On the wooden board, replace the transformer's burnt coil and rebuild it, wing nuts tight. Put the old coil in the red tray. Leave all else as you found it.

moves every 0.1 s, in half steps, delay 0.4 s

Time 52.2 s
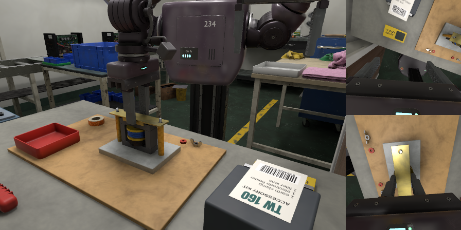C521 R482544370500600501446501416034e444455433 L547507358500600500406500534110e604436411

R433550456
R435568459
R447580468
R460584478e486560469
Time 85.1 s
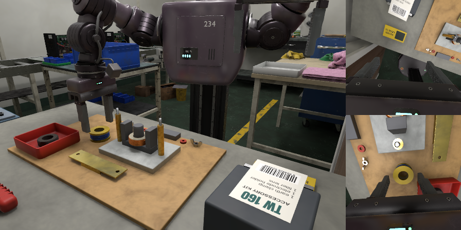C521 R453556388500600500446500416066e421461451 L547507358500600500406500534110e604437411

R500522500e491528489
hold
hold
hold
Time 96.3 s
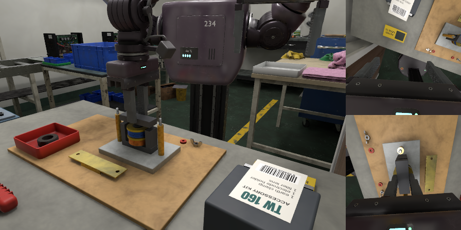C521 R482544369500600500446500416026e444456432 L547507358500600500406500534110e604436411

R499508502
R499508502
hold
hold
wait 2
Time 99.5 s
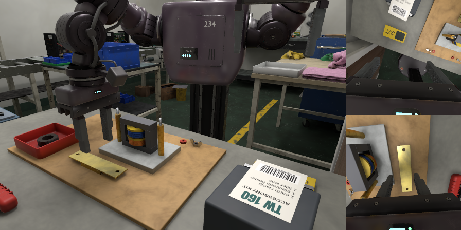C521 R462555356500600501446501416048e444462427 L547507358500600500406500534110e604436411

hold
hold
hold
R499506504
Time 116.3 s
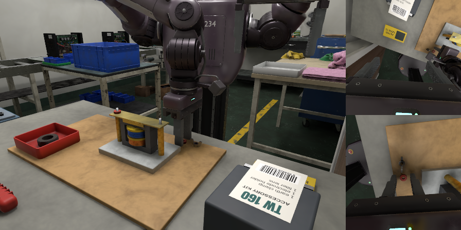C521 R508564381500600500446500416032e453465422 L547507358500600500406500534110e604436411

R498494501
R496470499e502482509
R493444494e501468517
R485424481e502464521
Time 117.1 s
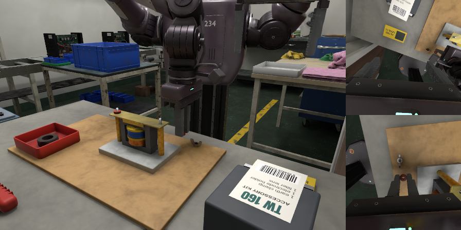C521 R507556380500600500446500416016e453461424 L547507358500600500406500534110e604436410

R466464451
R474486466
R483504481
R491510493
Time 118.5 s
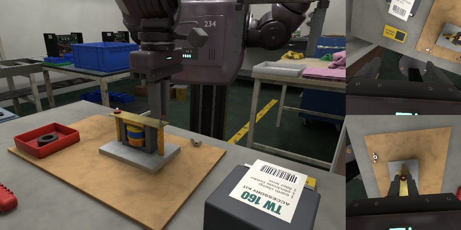C521 R495538361500600500446500416016e459454427 L547507358500600500406500534110e604436411

R499510502
R499512502
R499512504
hold
hold
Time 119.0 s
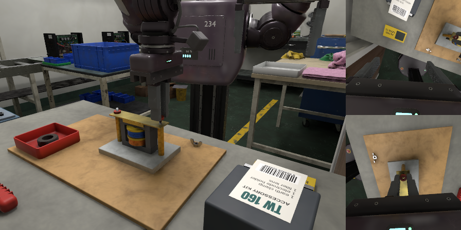C521 R495540361500600500446500416016e458455426 L547507358500600500406500534110e604436411

R498500501
hold
hold
hold
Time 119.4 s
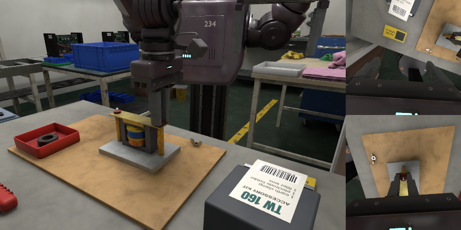C521 R495542361500600500446500416016e458456426 L547507358500600500406500534110e604436411

R499500504
hold
hold
R499500504500500500518
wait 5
R499490502
R499472502
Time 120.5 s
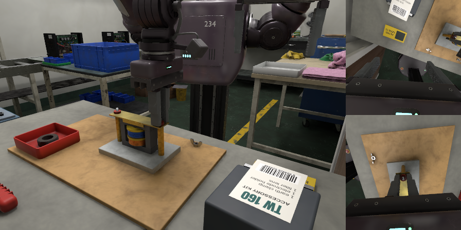C521 R495542361500600500446500416016e457456426 L547507358500600500406500534110e604436411

R506466508
R517474515
R530492527
R549510539
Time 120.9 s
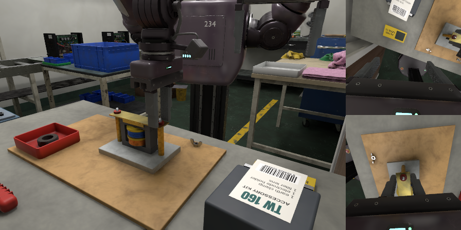C521 R495543361500600500446500416034e458456426 L547507358500600500406500534110e604436411

R560530546e507508491
R561548549e508516486
R553560542
R540566534
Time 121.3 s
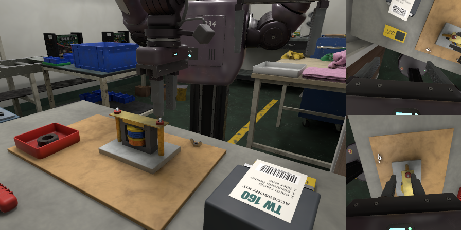C521 R499537364500600500446500416034e459454427 L547507358500600500406500534110e604436411

R528562525
R513548512
R505530505
R501512504
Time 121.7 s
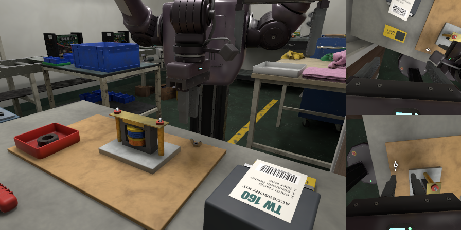C521 R512547373499600500446500416034e460457424 L547507358500600500406500534110e604437411

hold
hold
hold
hold
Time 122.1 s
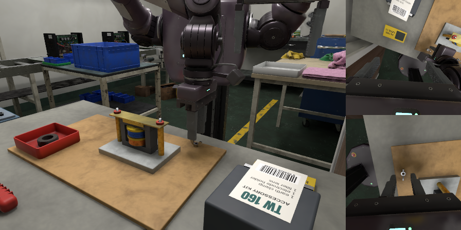C521 R516558376500600500446500416034e461463420 L547507358500600500406500534110e604436411

R498498501
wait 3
R499508502
R498518501
R498526501
R499526502
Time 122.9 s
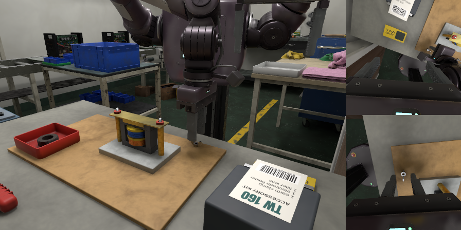C521 R516558376500600500446500416034e461463420 L547507358500600500406500534110e604436411

R501516502
hold
hold
hold
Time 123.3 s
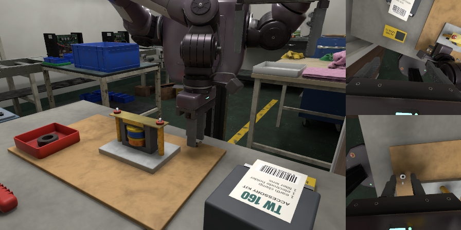C521 R516562376500600500446500416034e461465419 L547507358500600500406500534110e604436411

R497498503500500500466
hold
R499498502
hold
hold
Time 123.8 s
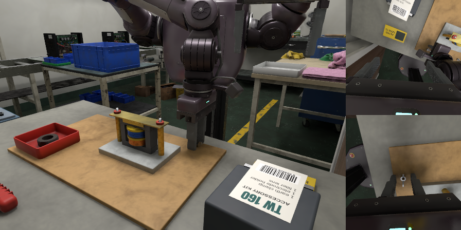C521 R516564376500600500446500416034e461466419 L547507358500600500406500534110e604436411

hold
hold
hold
R496482501498498499500e500486506
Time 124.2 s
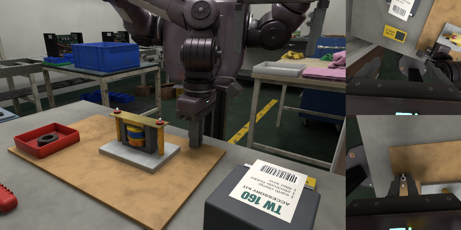C521 R516564376500600500446500416015e461466419 L547507358500600500406500534110e604436411

R490452497498494499500e498470516
R479426488500488500500e495460524
R463414477500476500500e496456528
R453418468500468500500e500458529
R448432464500464500500e506464524
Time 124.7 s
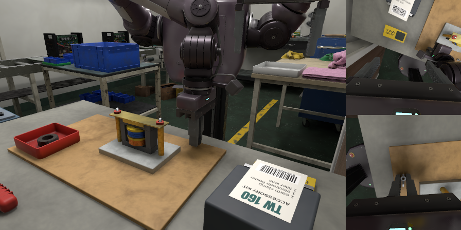C521 R515561376500600500447500415012e461465419 L547507358500600500406500534110e604436411

R446444462500462500500
R446456464500462500500
R452476470500470500500
R466496480500480500500
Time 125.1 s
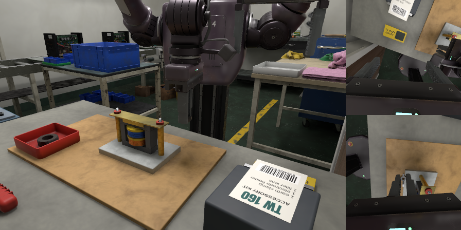C521 R507544370500600500465500406012e459455426 L547507358500600500406500534110e604436411

R482506491499488502500
R492508498
R499506502
hold
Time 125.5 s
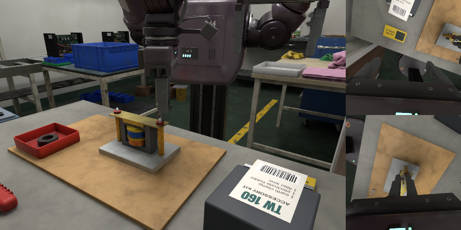C521 R497536363500600500487500401012e460450429 L547507358500600500406500534110e604436410

hold
R499500504
hold
hold
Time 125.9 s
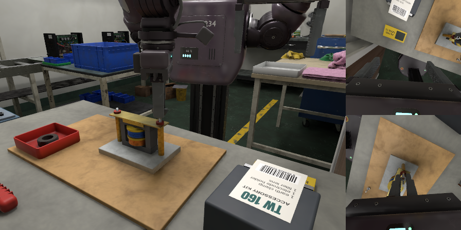C521 R495538361499600500493500400012e461451429 L547507358500600500406500534110e604436411

hold
R499502502
R499506502
R499508502
R499508504500506500500
R499504504500542500500
R498502501498582499500
R498502501498600499500e487524486
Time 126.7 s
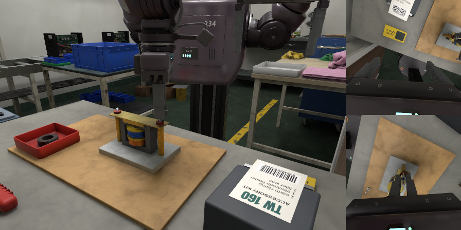C521 R495539361499600500493500400012e461452428 L547507358500600500406500534110e604436411

R498502501501604498500e494516492
R498500501500604500500e498512493
R498500501500598500500e501504496
R498500501500560500500
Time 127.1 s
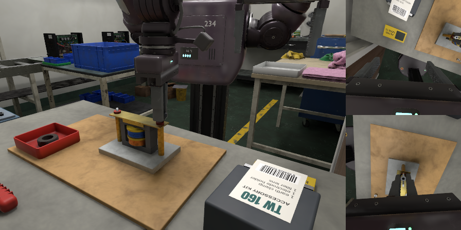C521 R495540361499600500462500408012e459454427 L547507358500600500406500534110e604436411

R498500501498520499500
hold
hold
R498500501500500500522
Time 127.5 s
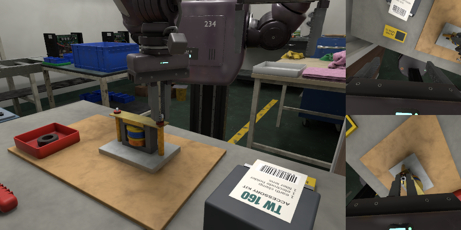C521 R495540361500600501408500461012e458456426 L547507358500600500406500534110e604436411

hold
hold
hold
hold
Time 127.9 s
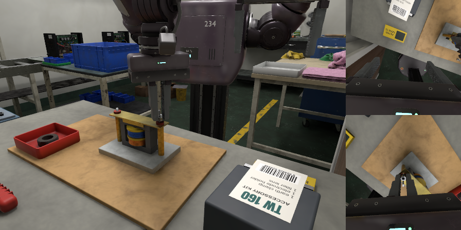C521 R495540361500600500405500469012e457456426 L547507358500600500406500534110e604436411

hold
R500498500500498500500
R499496481500490500500
R494496461500482500500
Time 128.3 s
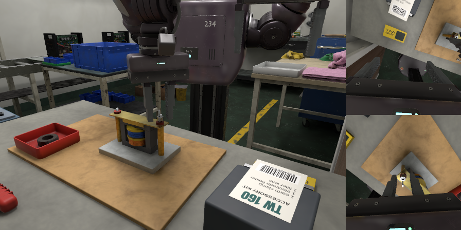C521 R495540361500600500405500469034e457456426 L547507358500600500406500534110e604436410

R480496461500478500500
R467498476498478499500
R462498502498480499500e489490509
R460498524498480499500
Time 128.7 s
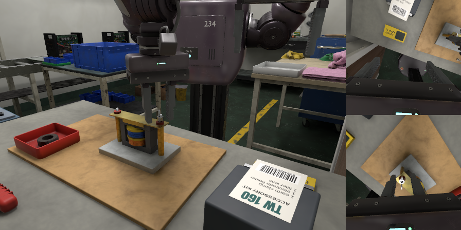C521 R495540358500600501407500464034e459457425 L547507359500600500406500534110e604436411

R470498539500478500500
R483498545499478502500
R509498540499478502500
R531500530500478500500
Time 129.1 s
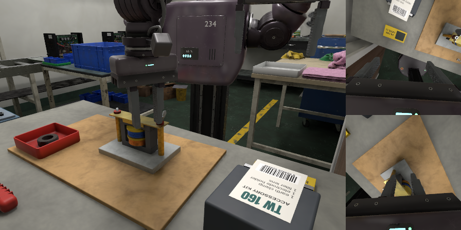C521 R489540354500600500414500450034e461456424 L547507358500600500406500534110e604436411

R543500510502478501500
R547498488502478501500
R542498468500480500500
R530498459499480498500
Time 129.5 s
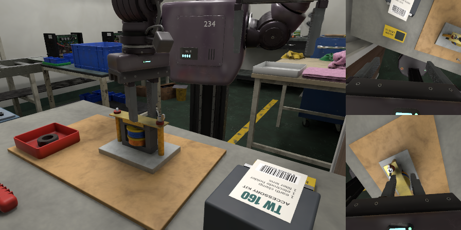C521 R487540362500600499423499436033e455453430 L547507358500600500406500534110e604436411

R506500458499478498500
R481500463500478500500
R463498483500480500500
R457498504498480499500
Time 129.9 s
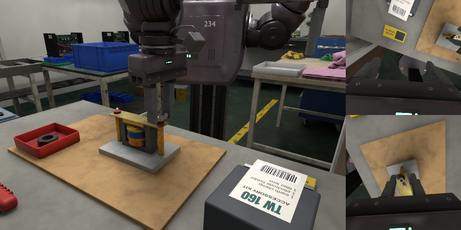C521 R497540358500600500435500424034e462453427 L547507358500600500406500534110e604436411

R457500521498480499500
R464500533499478502500e471482521
R489498540500478500500e481478524
R515498542500478500500
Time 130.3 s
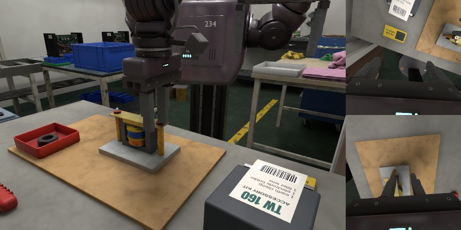C521 R493540352500600501448501414034e468455424 L547507358500600500406500534110e604436411

R535498529500478500500
R547498511500480500500
R552498492500480500500
R550500479500478500500
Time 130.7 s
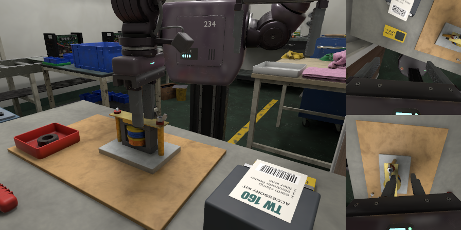C521 R487540357500600500461500408033e461451429 L547507358500600500406500534110e604436411

R528500466500478500500
R503498461500478500500
R478498469500480500500e511520482
R461500483498480499500e487516488
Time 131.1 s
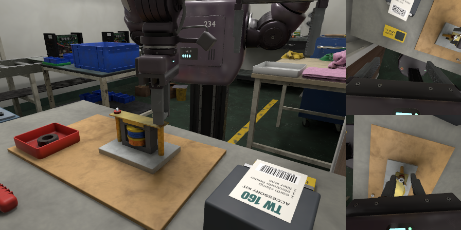C521 R496540359500600500476500403034e465450429 L547507359500600500406500534110e604437411

R454500501498480499500e471508498
R454500516500478500500
R472498532500478500500
R494498542500478500500
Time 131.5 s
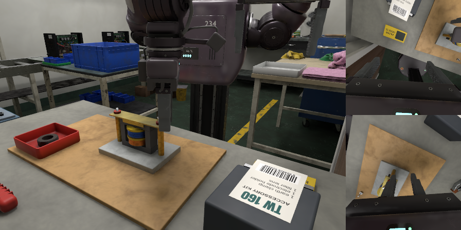C521 R498540351500600501495501400034e472453425 L547507358500600500406500534110e604436411

R518498540500478500500
R536498533500480500500
R549498518500480500500
R553500505500478500500
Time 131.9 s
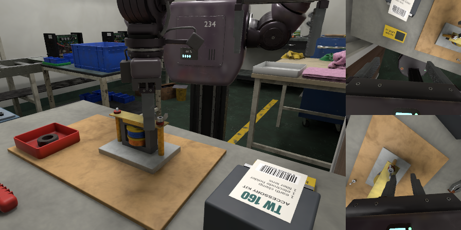C521 R491540355500600500512500401033e465452427 L547507358500600500406500534110e604437411

R542500485500478500500
R523500469500478500500
R498498464500478500500
R476498466500480500500e511520482
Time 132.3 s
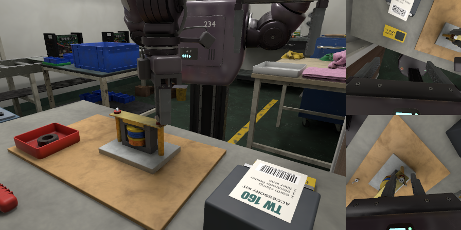C521 R497540360500600500525500403034e464449429 L547507359500600500406500534110e604437411

R460500478498480499500e489518487
R455500491498480499500e478510496
R460498516500478500500e471496506
R475498537500478500500e468484516
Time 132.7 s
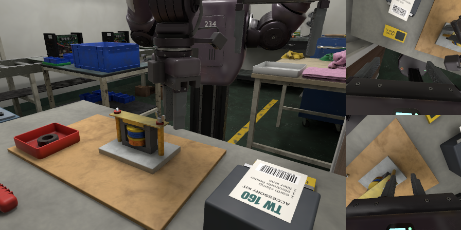C521 R502540354499600500544501410034e473451427 L547507358500600500406500534110e604437411

R498498545500480500500
R518498547500480500500
R532498540500478500500
R536500533500478500500
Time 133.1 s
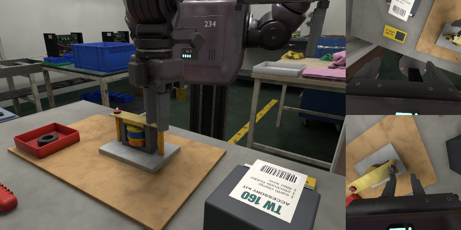C521 R494540353500600500558500418033e468453426 L547507358500600500406500534110e604436411

R533500516500480500500
R521500500500480500500
R486500492
R455502489501496498500
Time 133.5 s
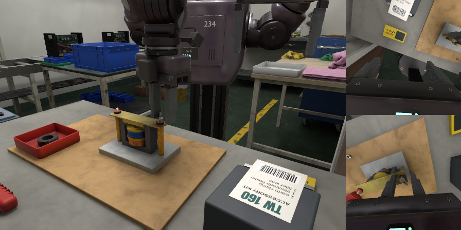C521 R498540362500600500570500429034e464448430 L547507358500600500406500534110e604436411

R462502495
R483500501500500500500
hold
hold
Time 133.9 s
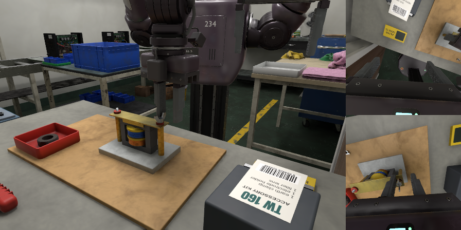C521 R499541362499600500578500437034e466448430 L547507358500600500406500534110e604436411

hold
hold
R499498502500500500466
hold
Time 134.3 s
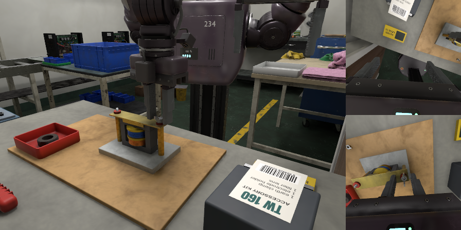C521 R495541361500600500578500437034e464448431 L547507358500600500406500534110e604436411

hold
hold
hold
hold
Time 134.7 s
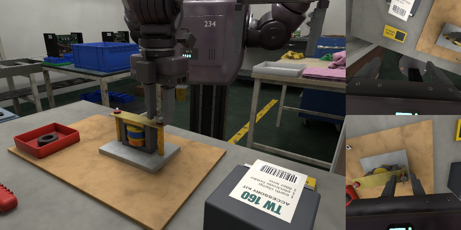C521 R495541361500600500578500437034e464448431 L547507358500600500406500534110e604436411

hold
hold
hold
hold
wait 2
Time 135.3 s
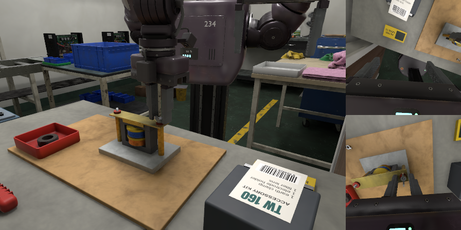C521 R495541361500600500578500437026e464448431 L547507358500600500406500534110e604436411

R499500504500524500500
R499500504500568500500
R499500504500598500500e483522485
R499500504500606500500
R499500502500606500500
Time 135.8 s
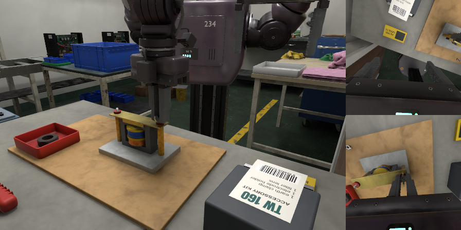C521 R495541361500600500578500437012e464448431 L547507358500600500406500534110e604436411

R499500502498606499500
R499500502498606499500e485524485
R497500503501608498500e493516490
R497500503500608500500e500510494
